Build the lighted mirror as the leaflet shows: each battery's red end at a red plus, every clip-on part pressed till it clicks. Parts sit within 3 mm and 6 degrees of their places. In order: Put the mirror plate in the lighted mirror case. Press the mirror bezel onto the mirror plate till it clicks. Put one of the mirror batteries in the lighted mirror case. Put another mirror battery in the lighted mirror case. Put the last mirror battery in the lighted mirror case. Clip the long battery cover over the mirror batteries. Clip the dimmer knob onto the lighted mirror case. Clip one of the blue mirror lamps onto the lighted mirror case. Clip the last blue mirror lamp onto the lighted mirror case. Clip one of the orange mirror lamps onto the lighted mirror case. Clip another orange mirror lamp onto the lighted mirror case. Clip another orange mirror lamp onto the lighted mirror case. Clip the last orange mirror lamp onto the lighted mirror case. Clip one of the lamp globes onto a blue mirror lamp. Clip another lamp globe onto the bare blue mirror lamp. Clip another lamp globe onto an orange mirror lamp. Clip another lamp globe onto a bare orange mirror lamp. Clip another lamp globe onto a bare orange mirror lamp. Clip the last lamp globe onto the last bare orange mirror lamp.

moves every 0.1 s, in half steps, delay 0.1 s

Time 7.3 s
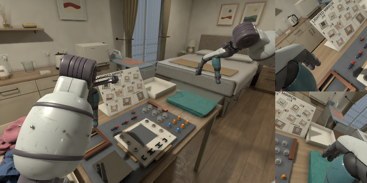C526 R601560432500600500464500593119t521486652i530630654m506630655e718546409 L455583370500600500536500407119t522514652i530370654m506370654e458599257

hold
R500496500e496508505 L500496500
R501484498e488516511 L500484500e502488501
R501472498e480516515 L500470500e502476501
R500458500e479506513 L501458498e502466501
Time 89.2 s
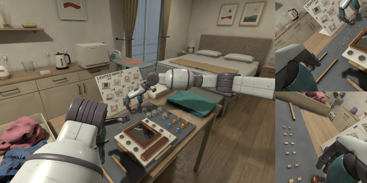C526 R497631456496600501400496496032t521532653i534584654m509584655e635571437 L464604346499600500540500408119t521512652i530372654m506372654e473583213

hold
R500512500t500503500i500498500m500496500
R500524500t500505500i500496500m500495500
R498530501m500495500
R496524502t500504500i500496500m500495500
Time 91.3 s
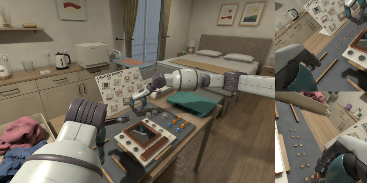C526 R507629446496600502400496507012t522541653i534574654m509573655e648569439 L464604346499600500540500408119t521512652i530372654m506372654e473583213

R576498413499524498500t502523492i498490497
R574496414499524498500
R574492414499524498500
R576496413499524498500e546508493
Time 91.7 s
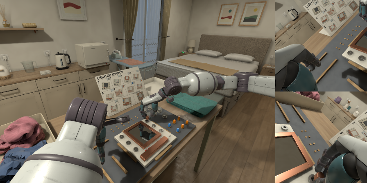C526 R522627427495600503403495524012t522542653i534574654m508573655e664570439 L464604346499600500540500408119t521512652i530372654m506372654e473583213

R574494414499524498500e539506492
R574494414499524498500e532510492
R572496415499522498500e525514491
R570502419498522496500e516518491
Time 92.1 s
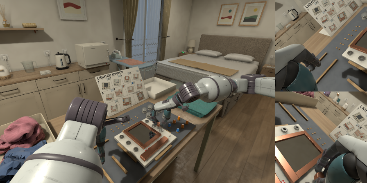C526 R538626409495600504409494541012t522542653i534574654m508573655e673573437 L464604346499600500540500408119t521512652i530372654m506372654e473583213

R559506429498520496500e507520492
R534518459e501518493
R512528484501504497500t501522492e498516496
R500520500
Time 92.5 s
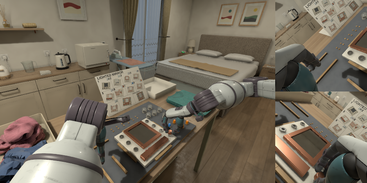C526 R550627395495600503415494553012t522542653i534574654m508573655e677576435 L464604346499600500540500408119t521512652i530372654m506372654e473583213

Rt500515495i499493497m500491496
Rm500492497
R500500500
Ri498494498
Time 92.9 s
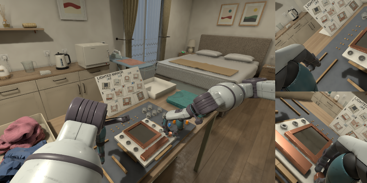C526 R550629395496600504415495553012t522541653i534574654m509573655e676578435 L464604346499600500540500408119t521512652i530372654m506372654e473583213

R498502501499498498500
R499504503
R501508502
R500512500t500517495i499492498m500491496
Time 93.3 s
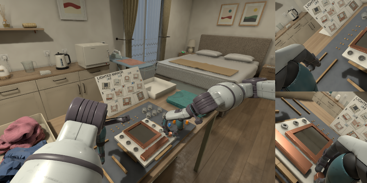C526 R550630395497600504415496552012t521541653i533574654m509574655e676577435 L464604346499600500540500408119t521512652i530372654m506372654e473583213

R500516500t500518495
R500518500
R500520500t501518494
R500526500t501521493i498492497m499490496
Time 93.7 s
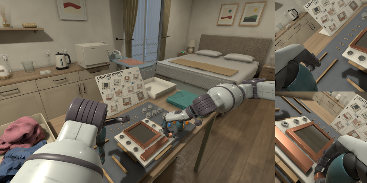C526 R550632395497600504415496552012t521541653i534574654m509573655e676578434 L464604346499600500540500408119t521512652i530372654m506372654e473583213

Rt502523492i498491497m499489496
Rt503523492m499488495
hold
hold
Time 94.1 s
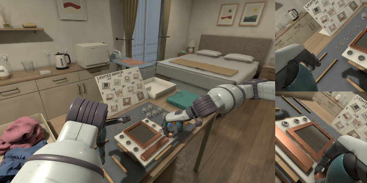C526 R550632395497600504415495552012t520541653i533573654m509573654e677579434 L465604346499600500540500408119t521512652i530372654m506372654e473583213

R500512500t502517495i499493498m500491497
R500504500500500500500t501506498i500498499m500497499
R500502500t500499500i499500500m500500499
Ri500501500m500501500
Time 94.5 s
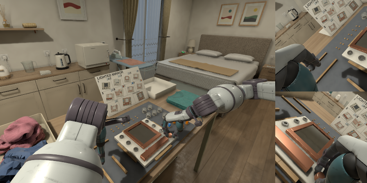C526 R550632395497600504415495552013t521540653i534574654m509574655e677579434 L464604346499600500540500408119t521512652i530372654m506372654e473584213

Rt500499500
R500500500i500501500m500501500
R500480500t500497500i500503500m500503500
R502462508500496500500t500493500i500508500m500509500
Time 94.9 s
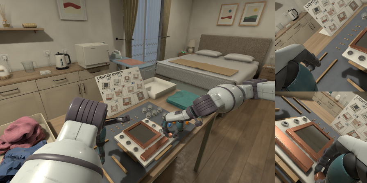C526 R550632395497600504415495552017t521539653i534576654m509576655e677579434 L464604346499600500540500408119t521512652i530372654m506372654e473583213

R510464543500476500500t500494500i500508500e549446505
R518484579500458500500t501496500i500505500m500505500e586428499
R521496602498448501500
R524506603497448504500
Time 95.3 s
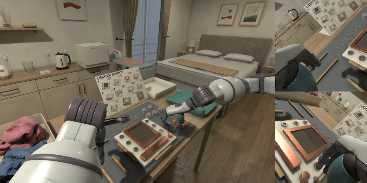C526 R552626405497600504406495534030t521533653i534583654m509584655e685570435 L464604346499600500540500408119t521512652i530372654m506372654e473583213

R517512582497460504500
R509516554497474504500
R502512524499488503500
R500506509
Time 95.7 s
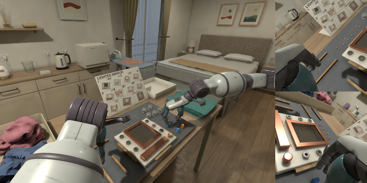C526 R556629420494600501401494509031t521533653i534583654m509584654e696562433 L464604346499600500540500408119t521512652i530372654m506372654e473583213

R500500500500500500500
hold
hold
R500516500t500501500m500498500
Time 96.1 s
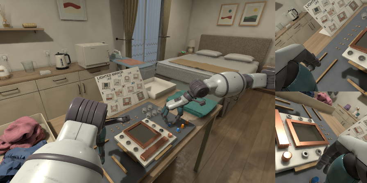C526 R556629420494600501401494508031t521533653i534583654m509584654e697562433 L464604346499600500540500408119t521512652i530372654m506372654e473583213

R500528500t500504500i500496500m500495500
R500534500
R500528500t500504500i500496500m500495500
R500518500t500503500i500496500m500495500
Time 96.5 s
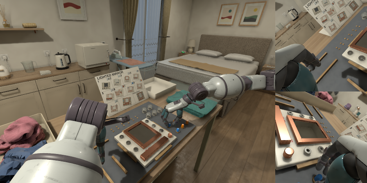C526 R555634420494600501401494508023t521536653i534580654m509579655e697564433 L464604346499600500540500408119t521512652i530372654m506372654e473583213

Rt500503500i500496500m500495500
Rt500503500i500496500m500495500
Rt500503500i500496500m500495500
Rt500503500i500496500m500495500
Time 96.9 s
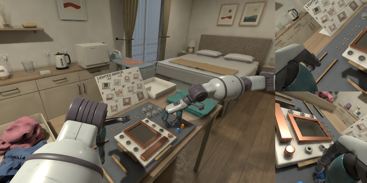C526 R555635420494600501401494508015t522539653i534575654m509573655e696564433 L464604346499600500540500408119t521512652i530372654m506372654e473583213

Rt500503500i500496500m500495500
Rt500503500i500496500m500495500
Rt499499500i500496500m500500499
Ri500495500
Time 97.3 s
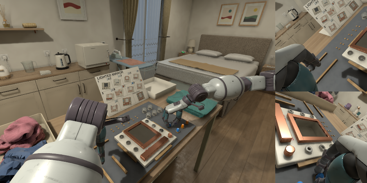C526 R555635420494600501401494508008t522542653i534571654m509569655e696564433 L464604346499600500540500408119t521512652i530372654m506372654e473583213

Rt500501500i499500500m500498499
Rt501507498i499499499m500495499
Rt501511497i499497498m500493498
R502498499t501512497i499495498
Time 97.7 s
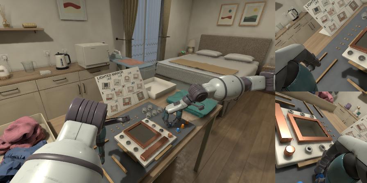C526 R555635420494600501401494508007t522542653i533570654m509568655e696564433 L464604346499600500540500408119t521512652i530372654m506372654e473583213

R500484500t501514496i499493497m499492496
R495468498
R465462494t500514496e465492515
R432466489t500513496i499494498e433502523
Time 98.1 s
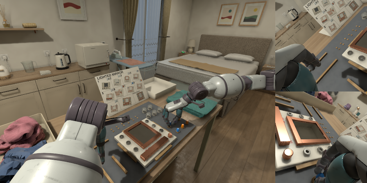C526 R555632420494600501401494508005t522543653i534569654m509567654e696564433 L464604346499600500540500408119t521512652i530372654m506372654e473583213

R411470487t500514496
R408474486t500513496
R420486487
R440498490
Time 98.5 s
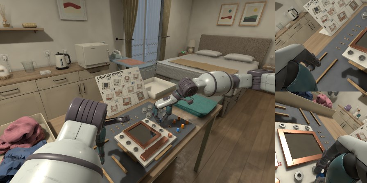C526 R537625418494600501401494508004t522543653i534569654m508567654e680565437 L464604346499600500540500408119t521512652i530372654m506372654e473583213

R468510495t500514496
R490516499
R500512500t500513496
hold
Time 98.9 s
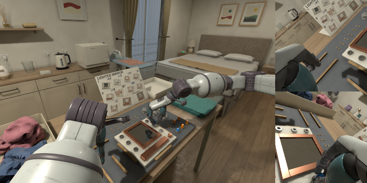C526 R531627417494600501401494508004t522544653i534569654m508567654e671568438 L464604346499600500540500408119t521512652i530372654m506372654e473583213

hold
hold
R498502501
R496502502499498498500
R496504502
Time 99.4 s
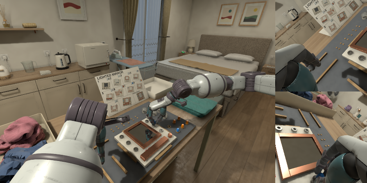C526 R530628417494600501401494508004t522543653i534569654m508567654e671569438 L464604346499600500540500408119t521512652i530372654m506372654e473583213

R498504501
R500508500
R500510500
R500514500
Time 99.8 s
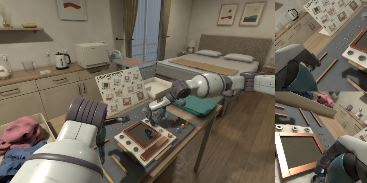C526 R530629417495600501400495508004t522543653i534569654m508567654e671569438 L464604346499600500540500408119t521512652i530372654m506372654e473583213

R500518500t499514495m500492496e498502501
R500524500t499516495i498494498m500491496e497502499
R500528500t500518494i498493498m500490496
Rt500519493m499490495
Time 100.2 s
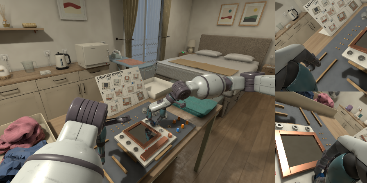C526 R530631417494600501400494508004t522543653i534568654m509567654e671569438 L465604346499600500540500408119t521512652i530372654m506372654e473583213

R500520500m499489495
Rt502519494i498492497m499490496
hold
R500516500t501515496i499494498m499493497
R500510500t500505499i500498500m500497499
R500504500500500500500t500500499i500501500m500501500
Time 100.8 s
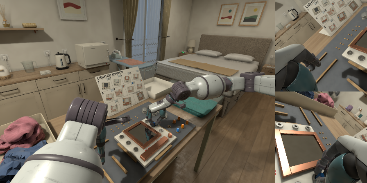C526 R530631417494600501400494507003t522544653i534568654m509567654e670569438 L465604346499600500540500408119t521512652i530372654m506372654e473583213

R500502500t500499500
R500500500i500501500m500501500
R500484500t500499500i500501500m500501500
R504464500t500498500i500503500m500503500
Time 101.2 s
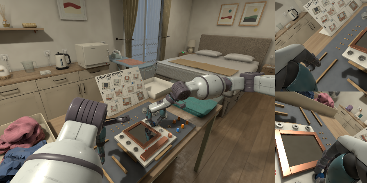C526 R530631417494600502400494507007t522542653i534569654m509568654e671569438 L464604346499600500540500408119t521512652i530372654m506372654e473583213

R520446496500498500500t500493500i500510500m500509500
R543446490500496500500t500492500i500511500m500512500
R568470486500494500500t500495500i500508500m500509500
R587498484500492500500t500499500e586476487
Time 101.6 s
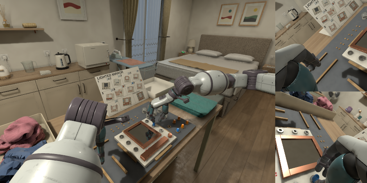C526 R533623416494600502400494507017t521537653i534576654m509574654e675565438 L464604346499600500540500408119t521512652i530372654m506372654e473583213

R598516483497490499500e594476481
R597516481497490499500e596476475
R592516482499492498500
R586520483499492498500
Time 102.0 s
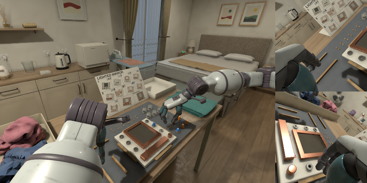C526 R551622413494600501400494501026t522535653i534581654m509581654e694560435 L464604346499600500540500408119t521512652i530372654m506372654e473583213

R558528489
R528532496
R506524499
hold
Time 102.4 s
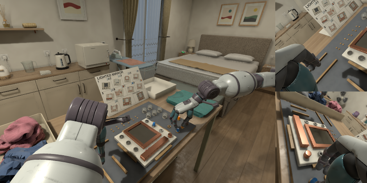C526 R566628410494600501400494496026t522535653i534581654m509581654e706558430 L465604346499600500540500408119t521512652i530372654m506372654e473583213

R500500500500498500500
hold
R500500500
R500504500t500501500i500499500m500499500
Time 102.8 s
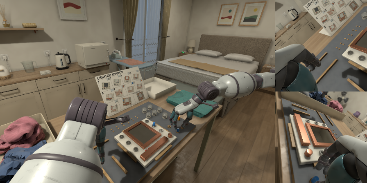C526 R566629410494600501400494495026t522535653i534581654m509581654e706558430 L464604346499600500540500408119t521512652i530372654m506372654e473583213

R498514501t500504500i500496500m500496500
R498524501
R500530500t500504500i500496500m500495500 L500500500
R502528499t500503500i500496500m500495500
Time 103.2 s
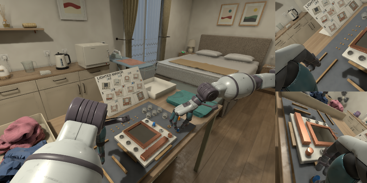C526 R566631410494600501400494495020t522538653i534578654m509578654e706560430 L464604346499600500540500408119t521512652i530372654m506372654e473583213

R501518497t500503500i500496500m500495500
R499506498t500503500i500496500m500495500
Rt500503500i500496500m500495500
Rt500503500i500496500m500495500
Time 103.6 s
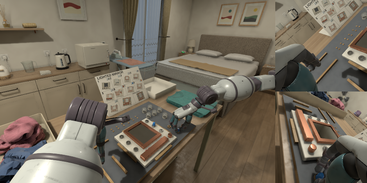C526 R566635410494600501400494495012t522541653i534574654m509573654e705561430 L464604346499600500540500408119t521512652i530372654m506372654e473583213

Rt499499500i500495500m501500500
Ri500495500m500501500
Rt500503499i499499499m500498499
Rt501509498i499498499m499494498
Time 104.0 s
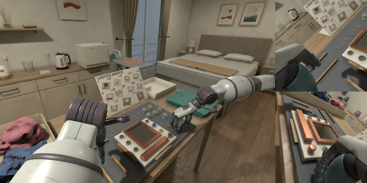C526 R566635410494600501400494495009t521541653i534569655m509570655e705561430 L464604346499600500540500408119t521512652i530372654m506372654e473583213

Rt501511498i498497498
hold
R500498500t500510497i499494498m500494498
R500480500t501513496i499493498m500493497
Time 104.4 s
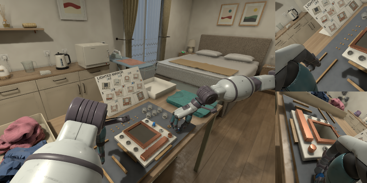C526 R566635410494600501400494495006t522543653i533570654m509569655e705561430 L464604346499600500540500408119t521512652i530372654m506372654e473583213

R495460498
R466454487t501514496i498492497m499492496e470492516
R434462475
R408476466t501515495m499491496
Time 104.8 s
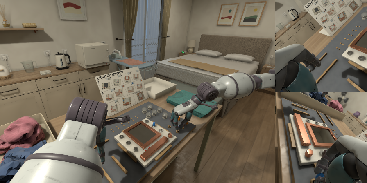C526 R564629409494600501400494496005t522544653i534569655m509569655e703560431 L465604346499600500540500408119t521512652i530372654m506372654e473583213

R398490462t501514496m500492497
R394494460t501515495e382534526
R396494459t501517494i499492497m499491496e381530519
R397494458t501519494i498491497m499490495e381528512
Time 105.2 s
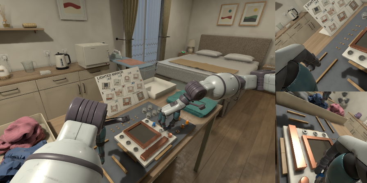C526 R543625401494600500400494495005t521544653i533569654m509568655e681566437 L464604346499600500540500408119t521512652i530372654m506372654e473583213

R396494459t501520493i498490496m499489494e383526507
R396494459e382522501
R396496459e383520495
R396494459e385518490
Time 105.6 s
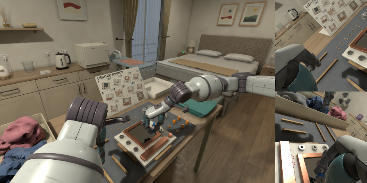C526 R521624393495600500400495495004t521544653i534569654m509568655e656571439 L464604346499600500540500408119t521512652i530372654m506372654e473583213

R396494459e388514483
R404500461e400514479
R418508467e416514480
R453520480e453516485
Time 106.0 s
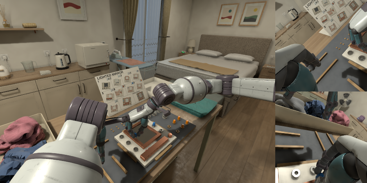C526 R502624385495600500400495495004t521544653i534569654m510568655e632574436 L464604346499600500540500408119t521512652i530372654m506372654e473583213

R484522495
R502514504
Rt500514496i499494498m499492496
R500502500
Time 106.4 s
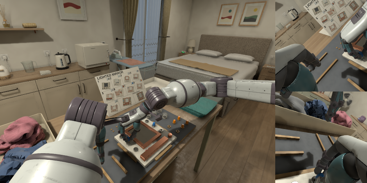C526 R493627382494600501400494495004t521544653i534569654m510568655e625577433 L464604346499600500540500408119t521512652i530372654m506372654e473583213

hold
Ri498495498
R498502501500502500500
R499502503502502499500
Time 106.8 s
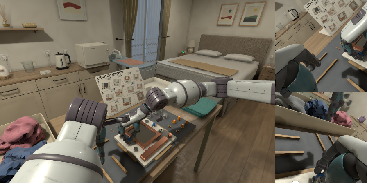C526 R493628382494600501400494495004t521544653i534569654m509568655e626577433 L464604346499600500540500408119t521512652i530372654m506372654e473583213

R498504501
R500506500
R499510498
R500510500
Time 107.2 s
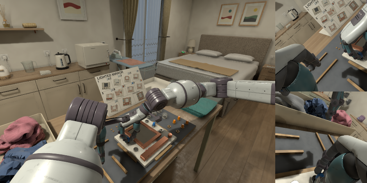C526 R493628382494600502400494496005t521544653i533569654m509568655e625577433 L464604346499600500540500408119t521512652i530372654m506372654e473583213

R500512500
R500520500t501516495i499493498m499491496
R500524500t501518493i499492497m499490495
R500528500t501520493m499489495
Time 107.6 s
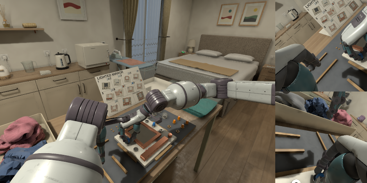C526 R493630382494600502400494496004t521544653i533569654m509568654e625578433 L465604346499600500540500408119t521512652i530372654m506372654e473583213

R499526503
hold
Rt503520493i498491497m499490495
R500518500
Rt502515496i498493498m499492497
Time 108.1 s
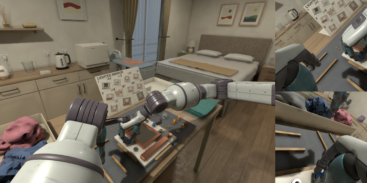C526 R493631382494600502400494496004t521544653i534568654m509568654e626579432 L465604346499600500540500408119t521512652i530372654m506372654e473583213

R500510500t500505499i499498499m500497499
R500502500500500500500t499500500i500501500m500501500
R498502501t500499500
R500498500i500501500
R500480500t500500499i500501500m500501500
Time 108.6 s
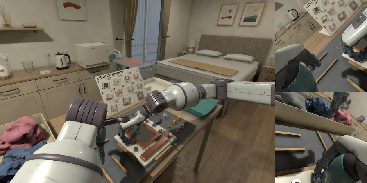C526 R493631382494600502400494496007t521542653i534570654m510569654e626579432 L464604346499600500540500408119t521512652i530372654m506372654e473583213

R504460503t500498500i500503500m500503500e500474509
R522444515t500493499i500508499m500509499e521462518
R546446530t500492500i500510500m500511500e549464523
R571470546t500495500m500508500e579476523
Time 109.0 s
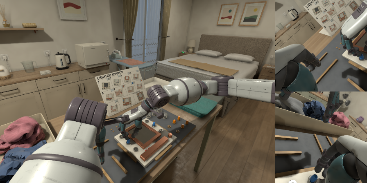C526 R494624383494600502400494496013t521540653i534573654m510573654e627575434 L464604346499600500540500408119t521512652i530372654m506372654e473583213

R583494557i499503501e596484521
R590508560e607488517
R589508559497500499500e609486511
R587506560e608482505
